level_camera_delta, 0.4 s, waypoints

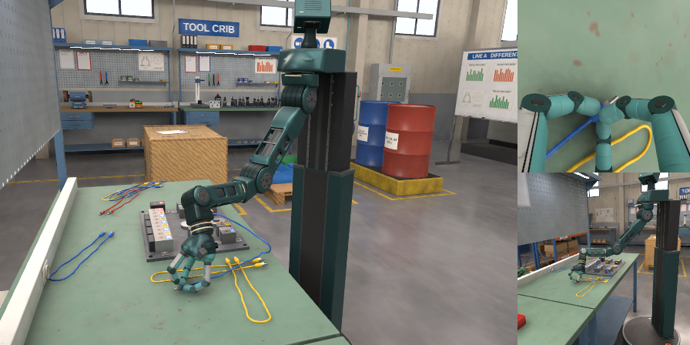R -196 558 946, -39 87 -31, -88 -25 41, 4, tips 0 -14 136, 3 2 128, -12 7 136. Base. Camera 1414, 1 24 97, 100 -2 0

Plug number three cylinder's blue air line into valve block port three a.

R499473501500500500496t500509494i501500503m512493491 B500500500
